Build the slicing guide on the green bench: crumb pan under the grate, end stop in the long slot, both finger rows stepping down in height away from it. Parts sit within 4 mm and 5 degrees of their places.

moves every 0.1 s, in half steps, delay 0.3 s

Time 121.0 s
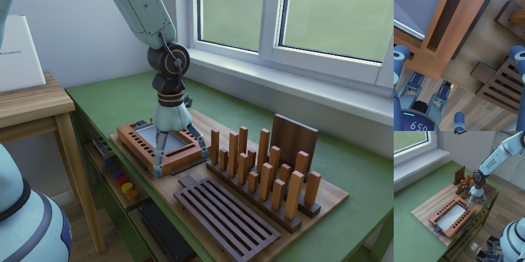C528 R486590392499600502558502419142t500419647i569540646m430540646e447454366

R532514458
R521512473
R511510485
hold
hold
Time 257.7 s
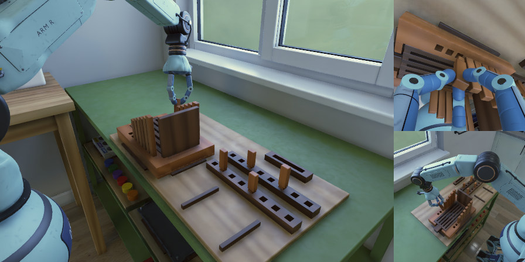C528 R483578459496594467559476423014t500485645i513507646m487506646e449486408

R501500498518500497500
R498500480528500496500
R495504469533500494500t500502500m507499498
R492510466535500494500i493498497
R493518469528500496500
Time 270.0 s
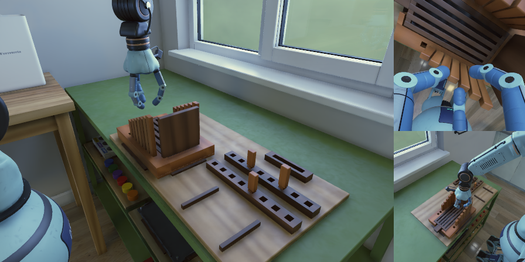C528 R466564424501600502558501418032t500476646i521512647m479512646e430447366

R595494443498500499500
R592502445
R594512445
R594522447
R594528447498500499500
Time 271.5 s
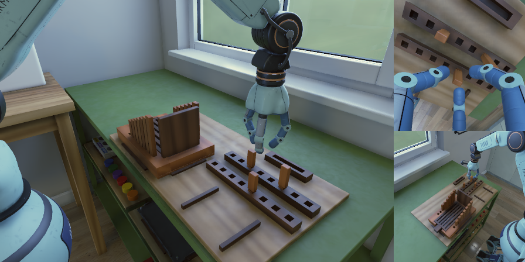C528 R542577382500600501558501418032t500476646i521512647m480512646e469467361

R515540492
R504534499
R502524501500500500500
R500512500
R500504500
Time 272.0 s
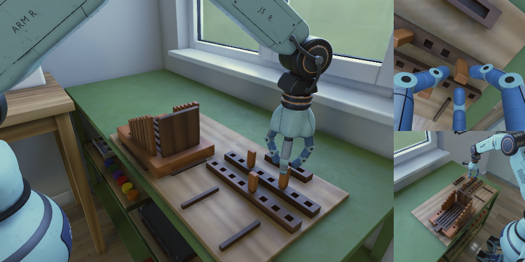C528 R553586376500600501558501418032t500476646i521512647m480512646e480478359

hold
hold
Rt500510500i495497500m508496501
R502498501
Rt500505500i495497500m504498500
R500502500t500503500i495497500m504498500
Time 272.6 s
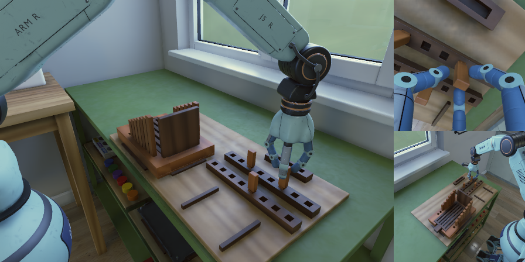C528 R553589376500600501558501418032t500476646i521512647m480512646e481480360

Rt500502499i496498498m504498498
Rt500505498i495497497m507496497
Rt500501499i497498498m503498498
Rt500503499i494497498m505497498
R500498500
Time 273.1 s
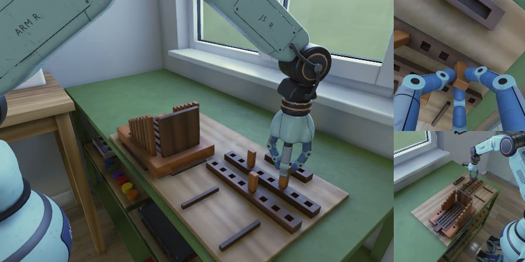C528 R553590376500600501558501418016t500485647i515508647m486508647e481480360

R500490500m505498498
R499480502498500499500
R496472511
R494470525498500499500
R491474550496500501500
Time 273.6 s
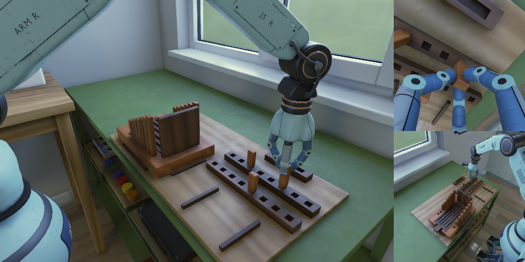C528 R553588376500600501558501418013t500486646i514507646m487507646e481480360

R486478571493500502500
R481482588493500502500
R477482602491500501500
R472482604491500501500
R466484603491500501500
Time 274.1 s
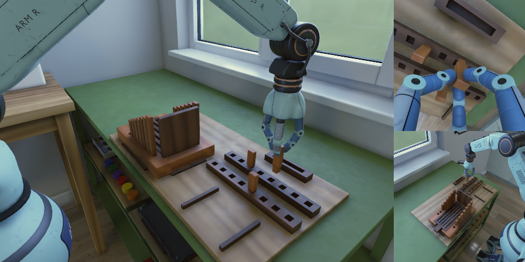C528 R550581389500600497558498419013t500486646i514507646m487507646e478478365

R457486598491500501500
R446488592493500502500
R434490580493500502500
R421492572491500501500
R419490571491500501500
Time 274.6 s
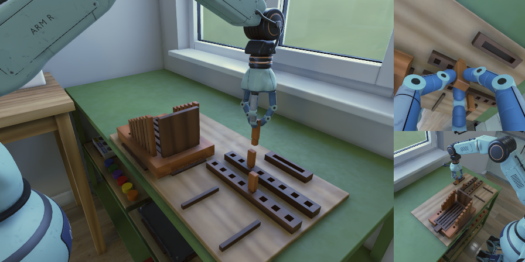C528 R540576416499599488558491419013t500486646i514507646m487507646e474481379

R421488574491500501500
R426486578491500501500i494499498m506499497
R427486580492502504500
R429488581492502504500
R429490581491500501500
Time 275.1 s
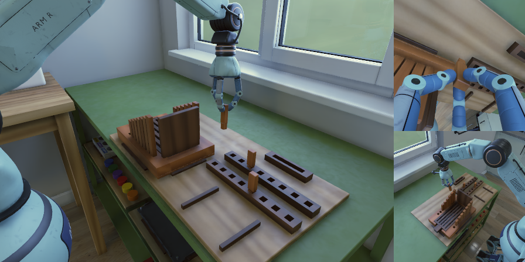C528 R519573437498598480558485420013t500486646i514507646m487507646e464480391

R428492578491500501500
R425496575493500502500
R420506561493500502500
R419516546491500501500
R431526521493500502500
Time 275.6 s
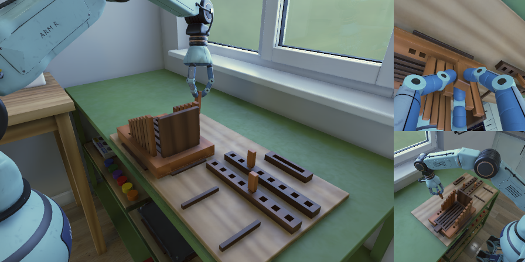C528 R501570456496596473558480421013t500486646i514507646m487507646e456487404

R446534500495500503500
R466530489
R482524490497500501500
R494512494
R499504497
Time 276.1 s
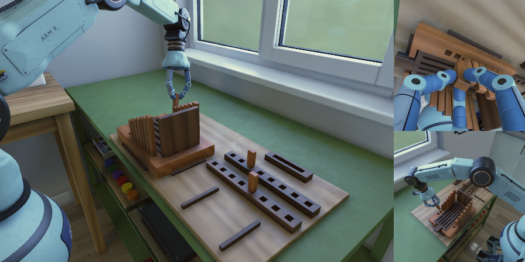C528 R480576465495594466558475423013t500487646i514507646m487507646e448491412

Ri494498497
hold
R500502500
R500508494506500495500
R500514487509500490500
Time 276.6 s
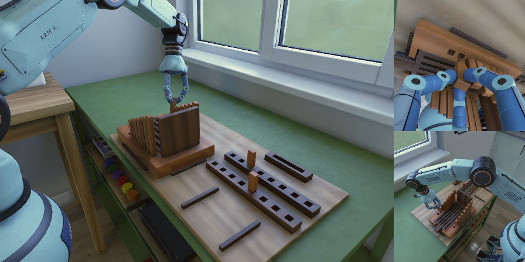C528 R479579464494594465559475423013t500486646i513507646m487507646e448491412

R500512494508500494500
R499510504
R503508511503500499500
R502504513505500497500
R500502500518500497500
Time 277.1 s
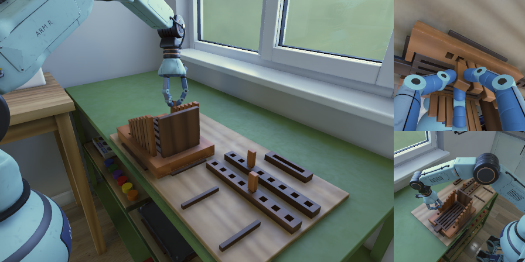C528 R479581463498595470557477422013t500486646i513507646m487507646e447487410

R496502484528500496500
R496504474535500496500
R494508471535500494500
R494518471527500494500i494499498m505499499
R495524475518500497500i495498498m505498498
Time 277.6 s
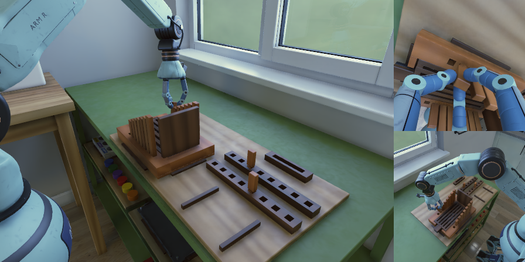C528 R479583463501599485557487419013t500487646i514507646m488507646e446480406

R497516489511500499500
Rm506497497
Ri494499498m505498498
hold
Ri496499498m504499498
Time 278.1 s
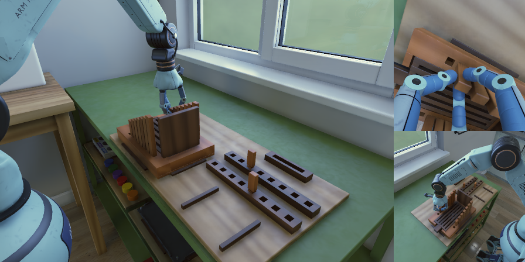C528 R478587458504600504557501418012t500488646i514506646m488506646e445469396

Ri499500500m501500500
R500500500t500499500i501501500m499501500
Rt500496500i503502500m497502500
Rt500494500i504503500m496503500
Rt500491501i507505500m493505500
Rt500493501i505504501
Rt500495501
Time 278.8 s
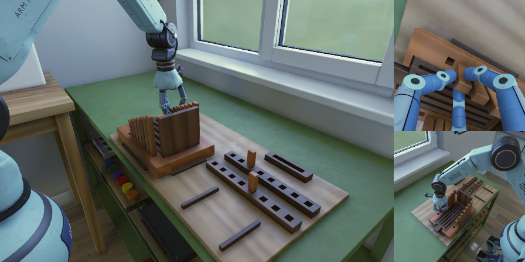C528 R478587458504600504557501418016t500485645i516507646m486507646e445469395

R500496500
R500488500i500501500
R501472498t500499500
R501450496
R508434488
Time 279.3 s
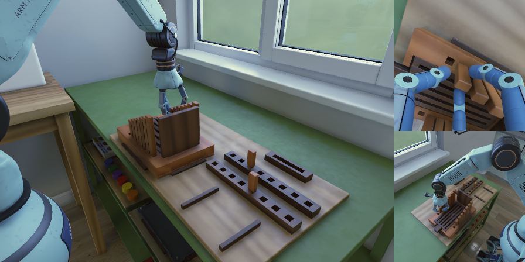C528 R478586458504600504557501418031t500477647i521511647m479512646e445469395

R520428470497500501500
R532432449
R544444432
R550458419499500502500
R554470414
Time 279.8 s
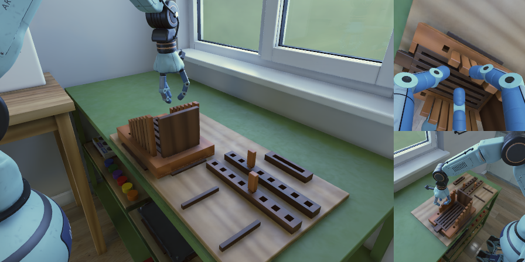C528 R481570453504600504557501418032t500476647i521512647m479512646e442462388

R556480413497498501500
R556488413
R556494415
R556498415
R558506413497500501500
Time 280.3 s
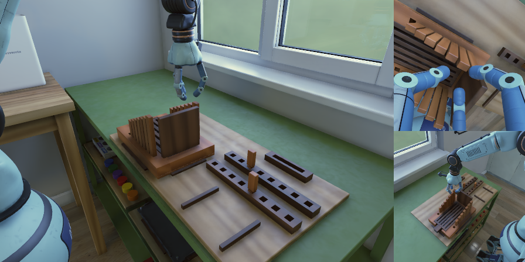C528 R494562433503600504557501418032t500476647i521512647m479512646e443455374

R559518416
R556530419
R553540422
R553546424497500501500
R551548424
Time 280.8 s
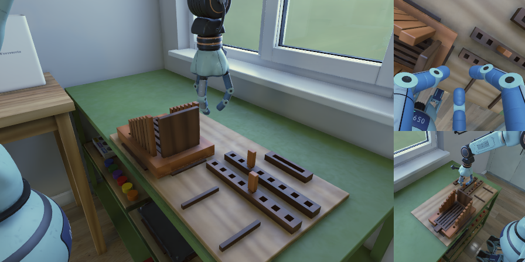C528 R511563407502600503557501418032t500476647i521512647m479512646e448454366

R548548425
R546548426
R541544435498498499500
R534538445
R528530458
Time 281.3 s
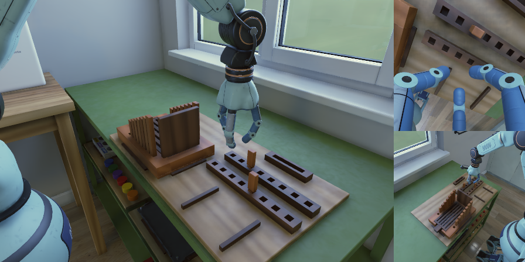C528 R524575387500600502557501418032t500476647i521512647m479512646e459460362

R517524472
R509516484
hold
hold
hold
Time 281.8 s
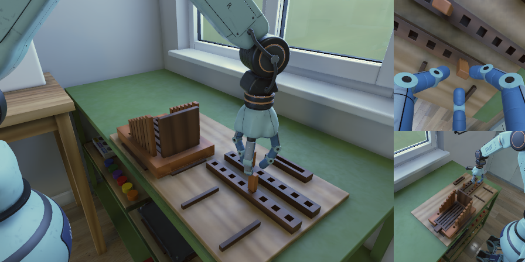C528 R533585374500600501558501419032t500476647i521512647m479512646e468466359

R500512500
R502522501
R501524503499502502500
R499522502t500505500i495497500m504498501
R500518500500500500500m508495501
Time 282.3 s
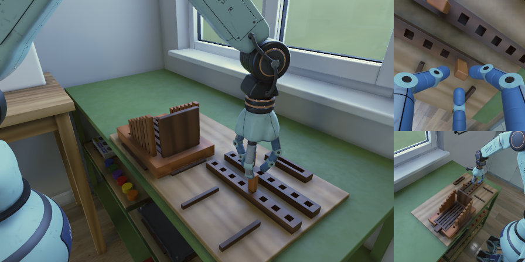C528 R533587373501600501558500419032t500476647i521512647m479512646e469466358

R500512500t500505500m506497500
R500506500t500505500i495497500m505497500
Rt500501500i498499499m502499499
R500502500t500504498i494497497m507496497
Rt500504498i494497497m507496497
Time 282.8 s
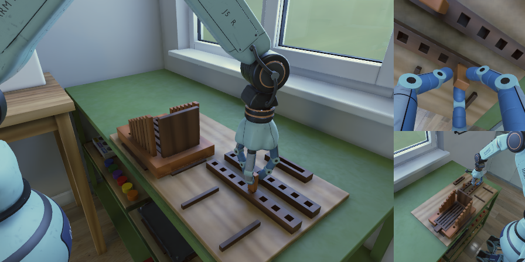C528 R534592373500600501558501418021t500481647i516509647m485508647e472469359

hold
hold
R500490500
R498478499
R494468506498500499500
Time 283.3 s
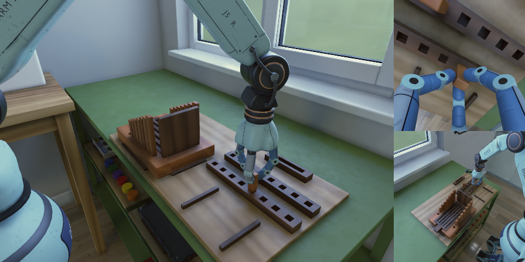C528 R534592373500600501558501418014t500485645i514507646m488506646e472470359

R485462514
R468456528496500501500
R455452543493500502500
R444446554493500502500
R436442558493500502500
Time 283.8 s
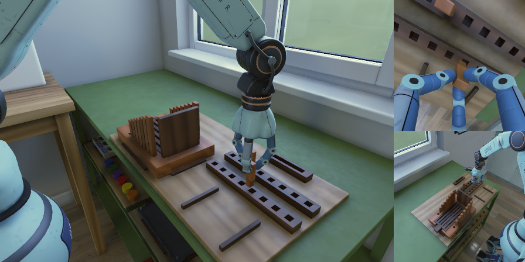C528 R531585375501600500558500418014t500485645i514507646m487506646e468466359

R433440561493500502500
R433440561492500504500
R434440559492500504500
R434440557493500502500
R432438557493500502500
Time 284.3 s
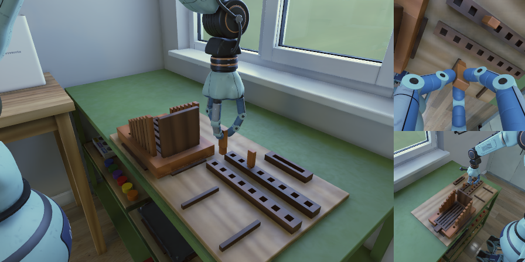C528 R516571389500600494558495419013t500485645i514507646m487506646e454456363

R430440558492500504500
R429452562492500504500
R426464569492502504500m506499498
R427488574492502504500
R430508579493500502500
